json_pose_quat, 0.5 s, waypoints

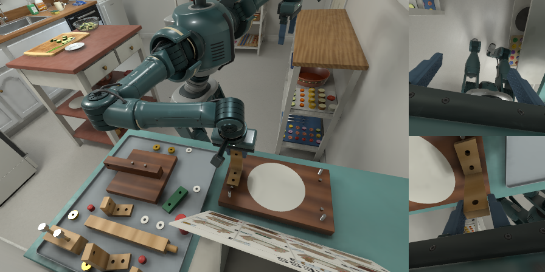R 362 -353 130, -6 31 -95, -97 -25 -2, 37. L 313 163 286, 0 0 -100, 0 -100 0, 110. Base. Camera 544 -719 613, -45 55 -70, 83 55 -10
{"right": {"position": [0.362, -0.353, 0.130], "rotation": [0.104, -0.783, 0.602, 0.121], "gripper": 0.037}, "left": {"position": [0.313, 0.163, 0.286], "rotation": [0.001, 1.000, 0.001, 0.000], "gripper": 0.110}, "base": [0.000, 0.000, 0.000]}

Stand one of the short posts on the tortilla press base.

{"right": {"position": [0.363, -0.356, 0.141], "rotation": [0.105, -0.783, 0.602, 0.122], "gripper": 0.043}}
